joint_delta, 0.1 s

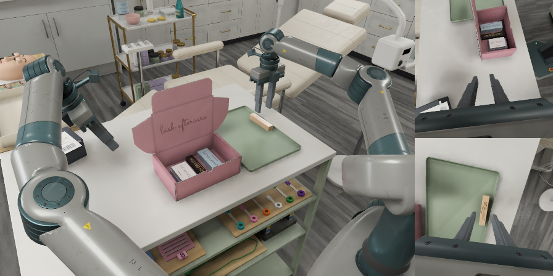R joints 113 56 -101 73 -79 101 -154, 649 -510 945, -1 1 -100, -17 -99 -1, 45. L joints 110 15 -94 44 126 -96 -68, 749 78 1036, -9 -41 -91, -98 21 0, 34. Torso joints 524. Base. Camera 45 390 1597, 57 -56 -60, -70 -71 1

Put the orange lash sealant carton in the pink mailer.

R493502498508491489503499 B500500500
